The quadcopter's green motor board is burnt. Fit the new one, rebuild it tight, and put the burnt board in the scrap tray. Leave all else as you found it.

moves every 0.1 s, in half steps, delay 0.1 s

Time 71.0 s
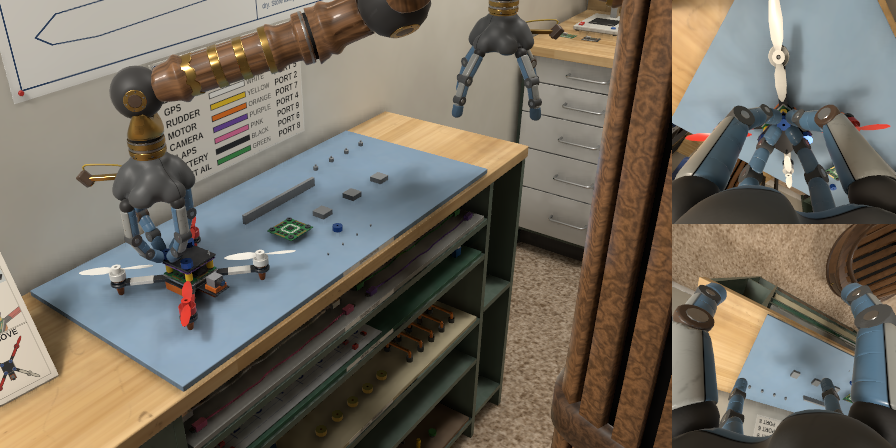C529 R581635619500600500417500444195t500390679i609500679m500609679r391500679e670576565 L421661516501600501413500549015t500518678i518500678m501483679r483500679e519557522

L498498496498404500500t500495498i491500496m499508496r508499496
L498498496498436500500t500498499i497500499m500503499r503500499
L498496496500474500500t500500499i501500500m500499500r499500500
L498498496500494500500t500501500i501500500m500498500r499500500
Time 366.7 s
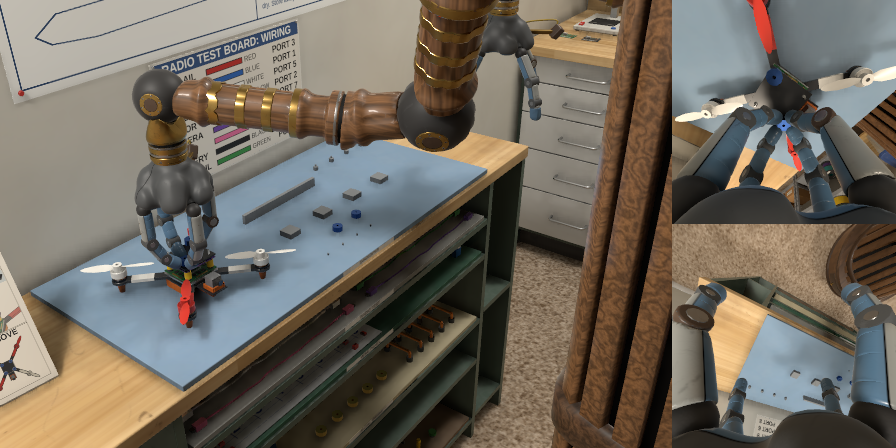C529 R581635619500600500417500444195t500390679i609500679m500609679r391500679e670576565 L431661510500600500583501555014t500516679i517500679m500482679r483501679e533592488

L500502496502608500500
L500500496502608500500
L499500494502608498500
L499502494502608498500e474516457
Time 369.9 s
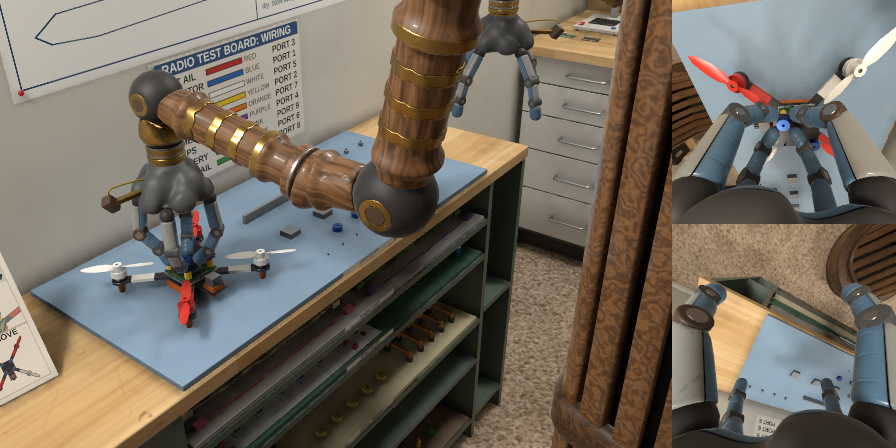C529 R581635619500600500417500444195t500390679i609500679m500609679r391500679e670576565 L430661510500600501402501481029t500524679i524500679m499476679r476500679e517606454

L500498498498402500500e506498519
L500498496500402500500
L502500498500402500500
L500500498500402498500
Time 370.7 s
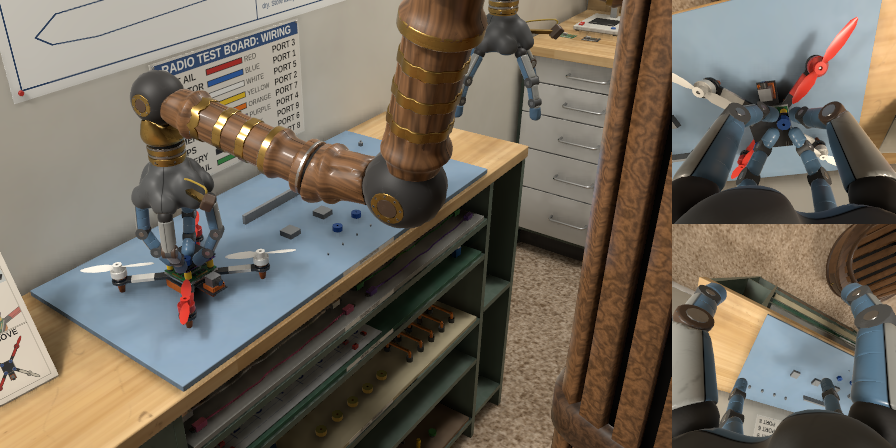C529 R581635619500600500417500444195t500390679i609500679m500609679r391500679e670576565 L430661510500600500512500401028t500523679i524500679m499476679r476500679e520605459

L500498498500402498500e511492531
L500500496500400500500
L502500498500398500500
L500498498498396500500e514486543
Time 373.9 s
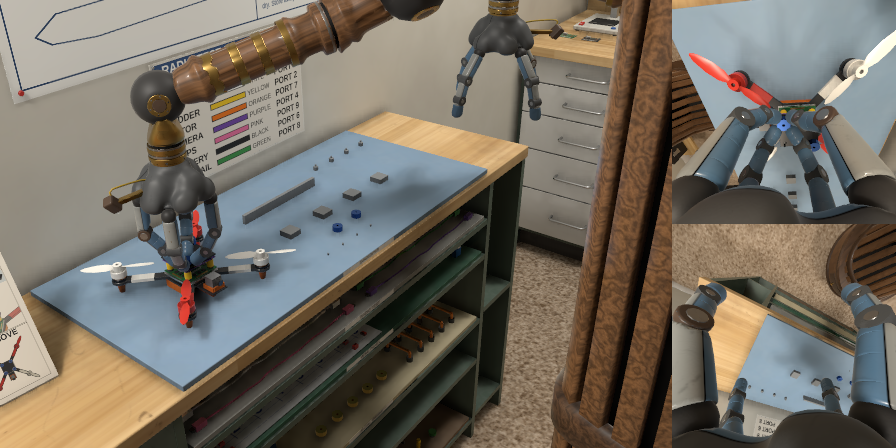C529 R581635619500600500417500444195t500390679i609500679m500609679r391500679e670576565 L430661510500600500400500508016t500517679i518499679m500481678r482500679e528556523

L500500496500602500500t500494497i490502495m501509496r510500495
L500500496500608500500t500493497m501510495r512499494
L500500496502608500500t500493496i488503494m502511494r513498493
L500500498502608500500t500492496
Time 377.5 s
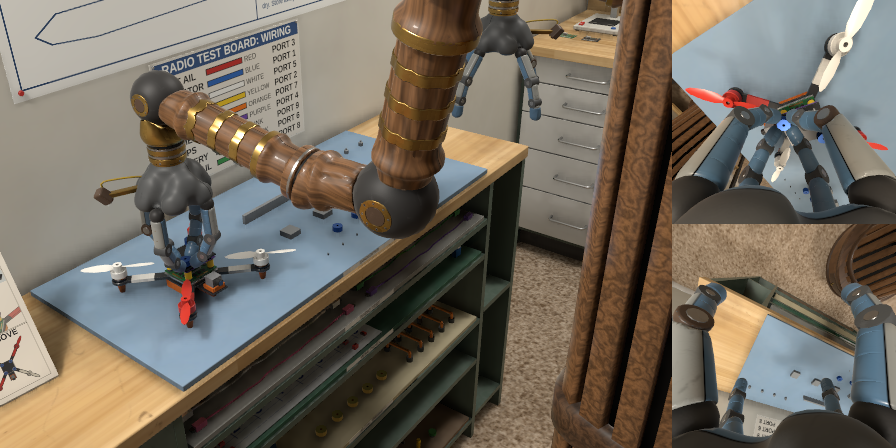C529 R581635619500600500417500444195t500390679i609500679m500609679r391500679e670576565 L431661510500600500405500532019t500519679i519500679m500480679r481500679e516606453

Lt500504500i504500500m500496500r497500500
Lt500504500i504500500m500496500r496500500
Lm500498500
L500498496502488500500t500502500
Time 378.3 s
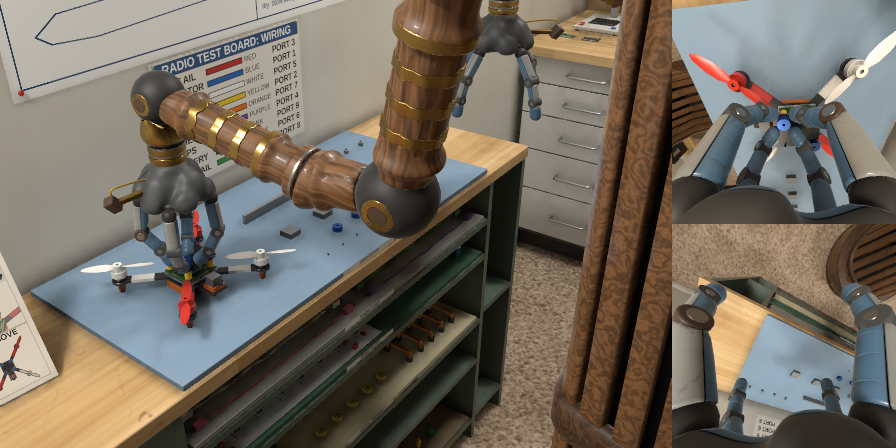C529 R581635619500600500417500444195t500390679i609500679m500609679r391500679e670576565 L431661510500600500401500488028t500524679i524500679m500477678r477500679e517606453

L500498498500400498500
L500498498498402500500
L500500496498402500500
L500500498500402500500e508496523
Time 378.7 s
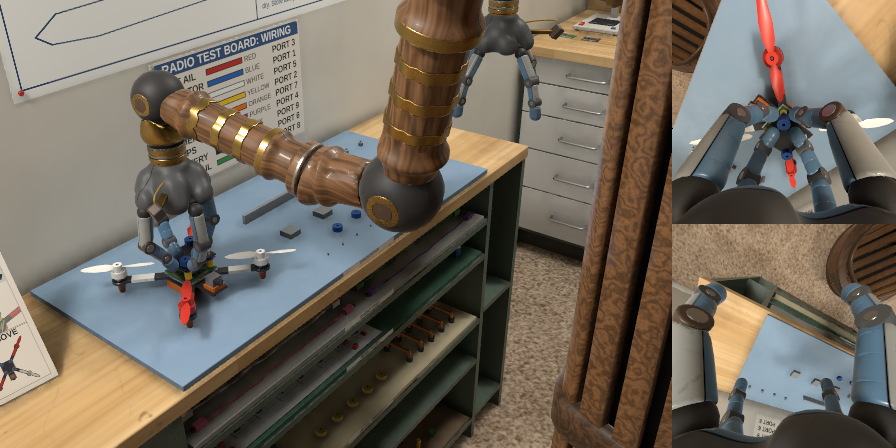C529 R581635619500600500417500444195t500390679i609500679m500609679r391500679e670576565 L431661510500600500443500418028t500524679i524500679m500477678r477500679e519606456

L500498498500402500500
L500498498500402498500
L500500496500400498500
L500500496500400500500e513492531
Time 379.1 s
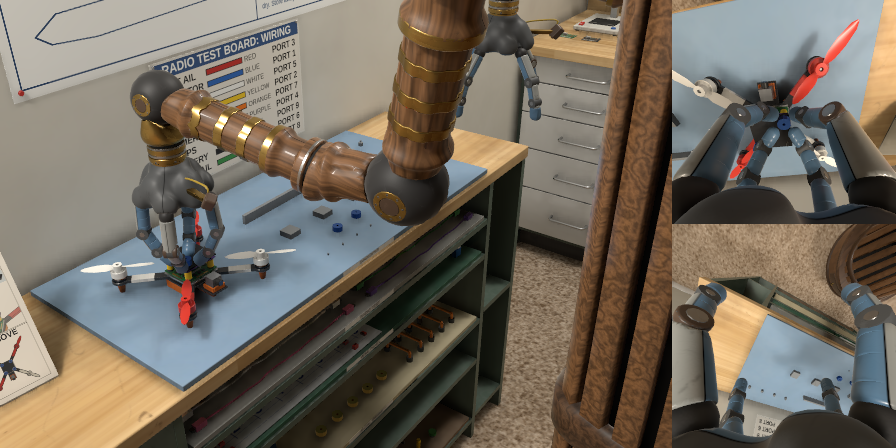C529 R581635619500600500417500444195t500390679i609500679m500609679r391500679e670576565 L430661510500600501505501400028t500524679i524500679m500477678r477500679e520605459

L500498498500398500500
L502498498500398500500
L500498498498398500500e514484543
L498500496498394498500
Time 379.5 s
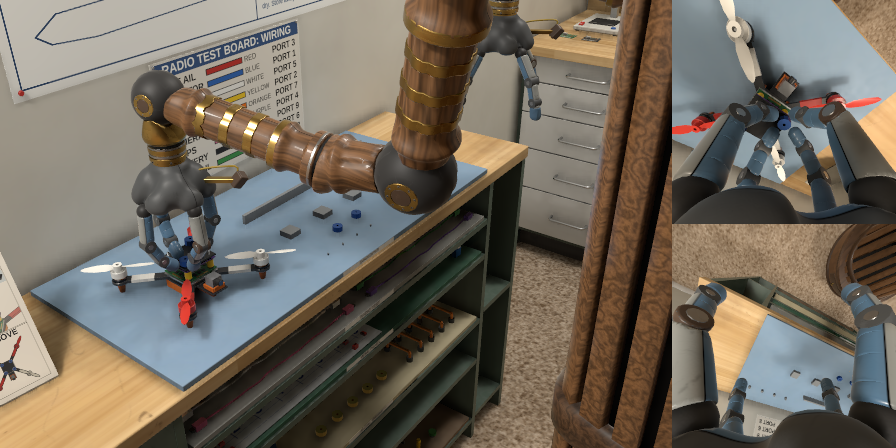C529 R581635619500600500417500444195t500390679i609500679m500609679r391500679e670576565 L431661510500600501574500433028t500524679i524500679m500477678r477500679e524604464

L500500498500392498500
L500500498500392500500e522474560
L500498498498392500500
L500498498498394500500
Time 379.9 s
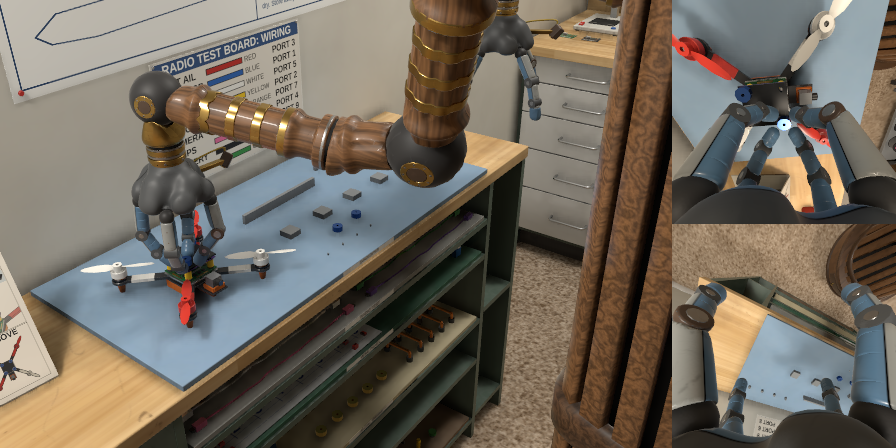C529 R581635619500600500417500444195t500390679i609500679m500609679r391500679e670576565 L430661510501600501600499508028t500524679i524500679m500477678r477500679e528599475

L500498498498394500500
L500498498498392500500e515454576
L500498498498392500500
L500498498498392500500
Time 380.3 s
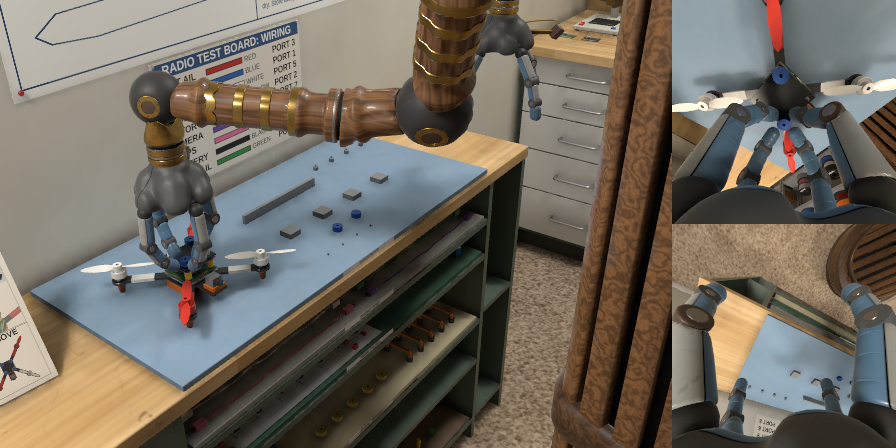C529 R581635619500600500417500444195t500390679i609500679m500609679r391500679e670576565 L431661510501600501562499579028t500524679i524500679m500477678r477500679e532591490

L498498496498392502500
L498498496498392502500
L498498498498392500500
L498498498498392500500
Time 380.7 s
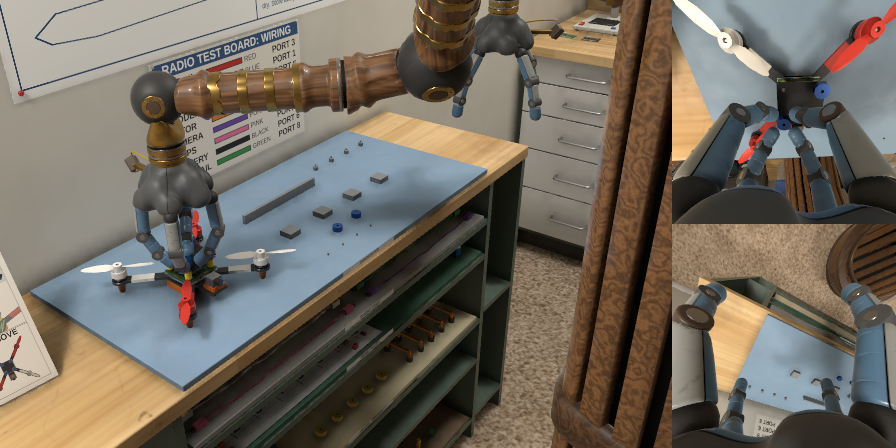C529 R581635619500600500417500444195t500390679i609500679m500609679r391500679e670576565 L431661510501600501474499596028t500524679i524500679m500477678r477500679e533576508

L498498498498392500500
L498496498498392500500
L498496496498392502500
L498498498498392502500
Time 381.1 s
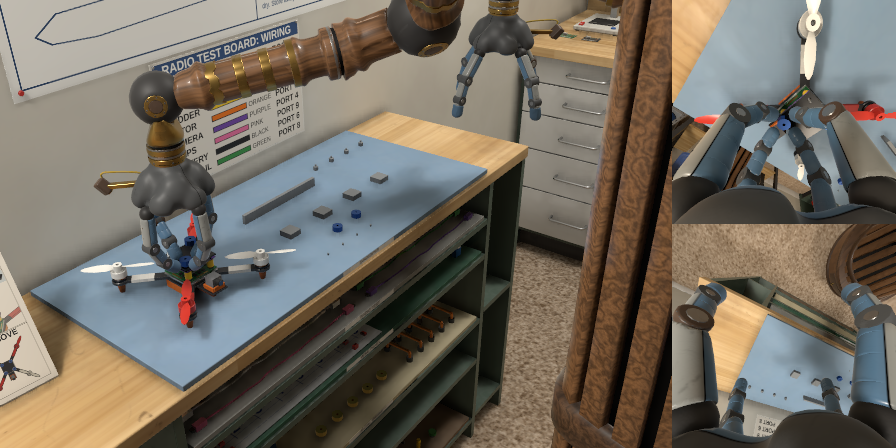C529 R581635619500600500417500444195t500390679i609500679m500609679r391500679e670576565 L431661510501600501416500555028t500524679i524500679m500477678r477500679e531566517

L498498498498400500500t500497500i497500500m500502501r503500500
L498498498500436500500t500495500i494500500m500504501r506500500
L498498496500474500500t500495500m500505500
L498498496498492500500t500495500i494500500m500506500r506500500
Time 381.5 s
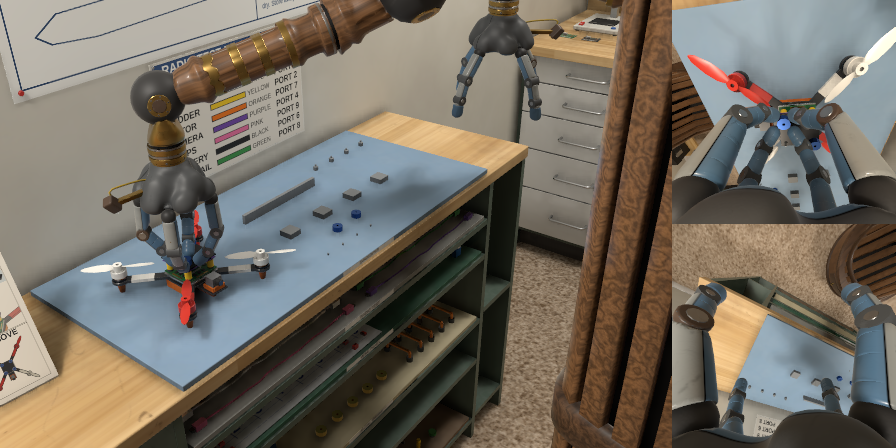C529 R581635619500600500417500444195t500390679i609500679m500609679r391500679e670576565 L431661510500600501400500498022t500520679i521500679m500479680r480500679e527555524

Lt500494499i498500499m500506499
Lt500498499i496500498m500503498r504500498
Lt500496497i492501495m500507495r508500495
Lt500493495i487501493m500511493r512500492
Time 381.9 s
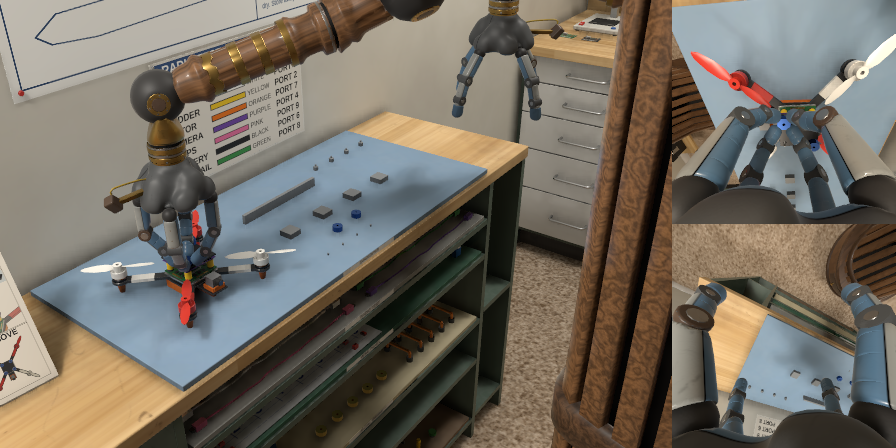C529 R581635619500600500417500444195t500390679i609500679m500609679r391500679e670576565 L431661510501600500400501496018t500518680i519500680m500481680r482500680e527555524

Lt500491495i486500493m500513493r513500492
L500498496502508500500t500492496m500512494r513500493
L500498496502546500500i488500494
L500500496500588500500
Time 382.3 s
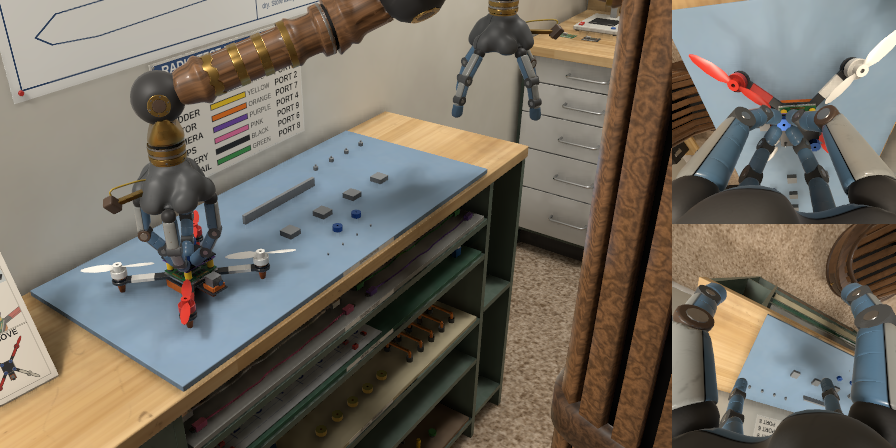C529 R581635619500600500417500444195t500390679i609500679m500609679r391500679e670576565 L431661510500600500401500511016t500518679i517500679m500482678r482500679e528557523

L500500498500606500500
L500500496502608500500
L498500496502608500500
L498500496502608500500
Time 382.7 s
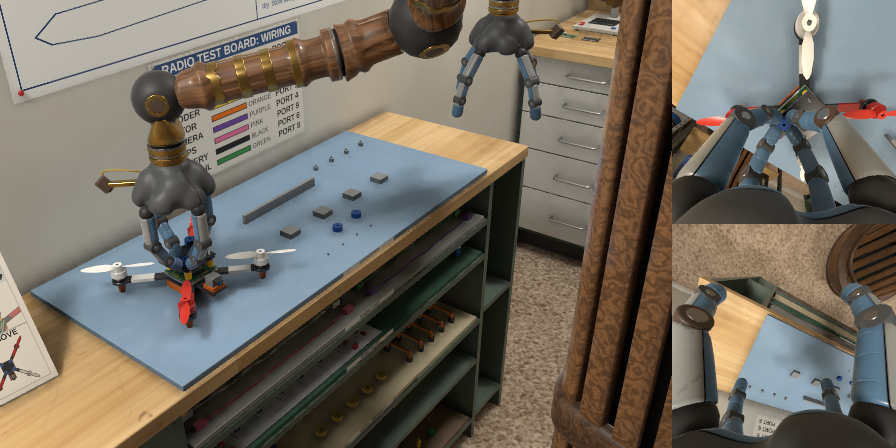C529 R581635619500600500417500444195t500390679i609500679m500609679r391500679e670576565 L431661510500600500432500573016t500518679i517500679m500483678r483500679e532567516

L498500496502608500500
L498500496502608500500
L498500498502608500500
L498500498502608500500
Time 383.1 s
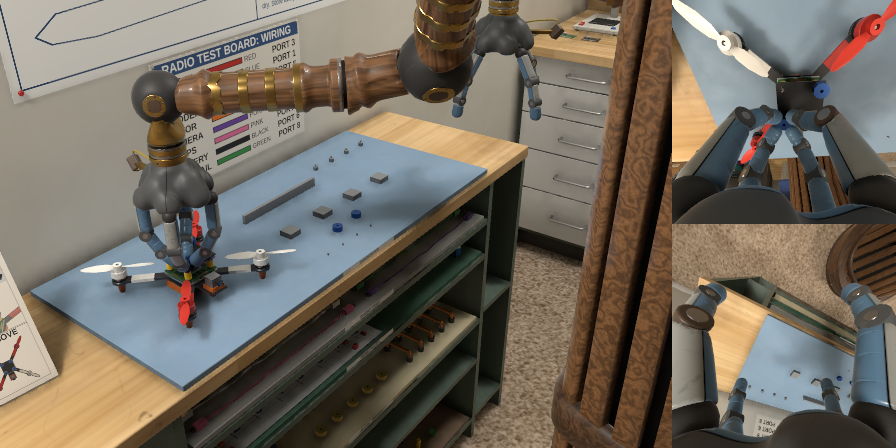C529 R581635619500600500417500444195t500390679i609500679m500609679r391500679e670576565 L431661510500600500508500600016t500518679i517500679m500483679r483500679e534580504

L500500498502608498500m499511494r512502494
L500500496502608498500
L498500496502608500500
L498500496502608500500
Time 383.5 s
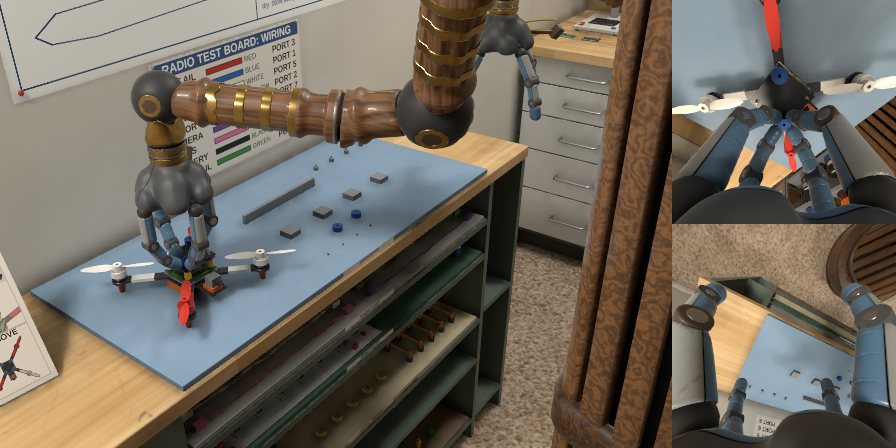C529 R581635619500600500417500444195t500390679i609500679m500609679r391500679e670576565 L430661510500600500584500553016t500518679i517500679m500483678r483500679e532594485

L500500498502608498500e475532441
L500500498502608498500
L498500498502608500500
L498500496502608500500e476518454
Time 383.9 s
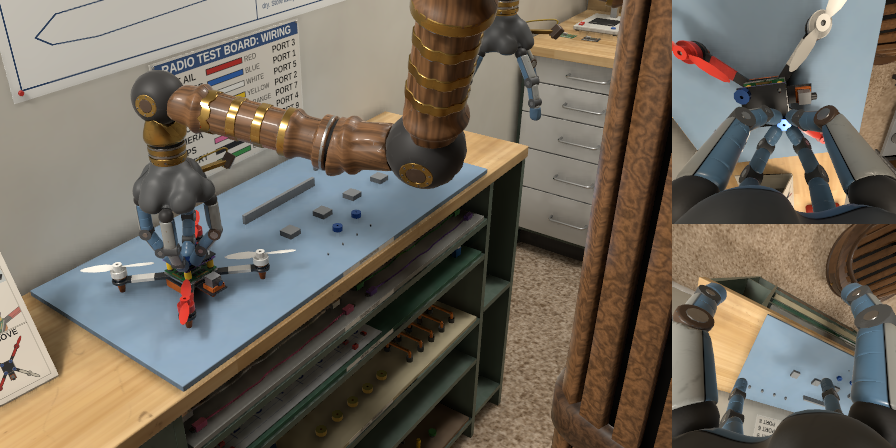C529 R581635619500600500417500444195t500390679i609500679m500609679r391500679e670576565 L430661510500600500599500484016t500518679i517500679m500483678r482500679e528600475

L500500496502608500500
L500500498502608500500
L500500498502606498500
L500500496500604498500e484504482
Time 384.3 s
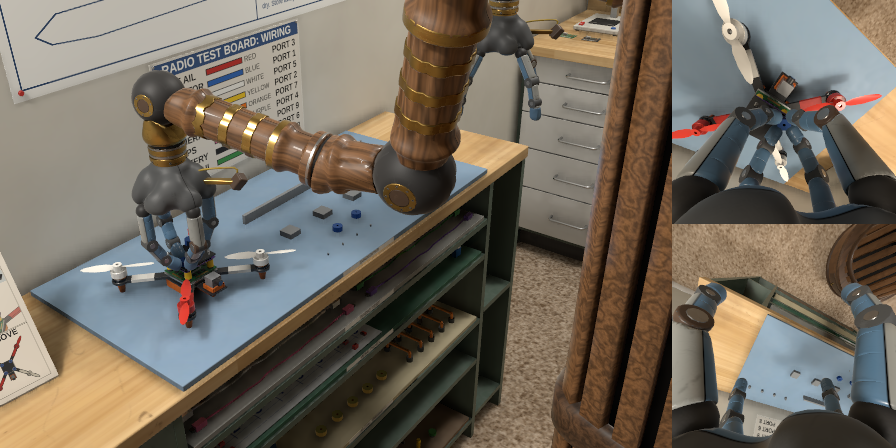C529 R581635619500600500417500444195t500390679i609500679m500609679r391500679e670576565 L431661510500600500555500417016t500518679i517500679m500483678r482500679e523604464

L500500496502600500500
L500500498502598500500
L500500498502598500500
L500500496500598500500e493502493
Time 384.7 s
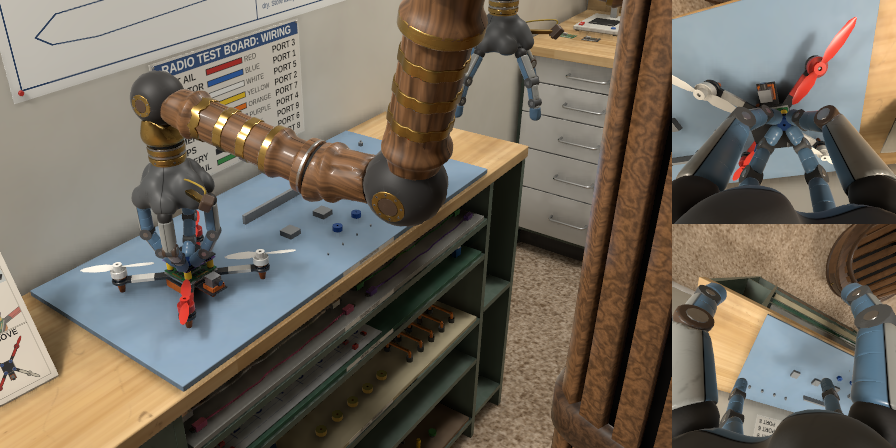C529 R581635619500600500417500444195t500390679i609500679m500609679r391500679e670576565 L431661510501600500473500404015t500518679i517500679m500483678r483500679e519605458

L500500496500598500500
L500500498502598500500
L500500496502598500500
L500500496502598500500
